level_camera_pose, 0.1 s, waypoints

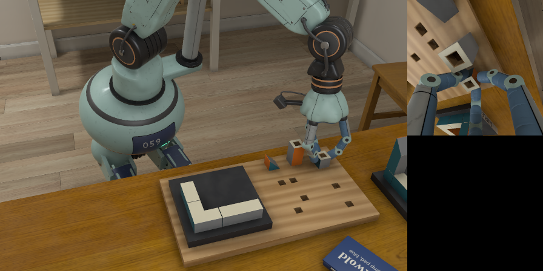R 255 616 701, 5 98 -18, 69 10 71, 20, tips 0 -20 146, 11 6 143, -18 12 146. Base. Camera 658, 0 63 78, 100 -1 0
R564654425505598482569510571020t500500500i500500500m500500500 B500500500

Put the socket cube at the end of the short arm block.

R562645425505598482569510571005t500505498m505493497
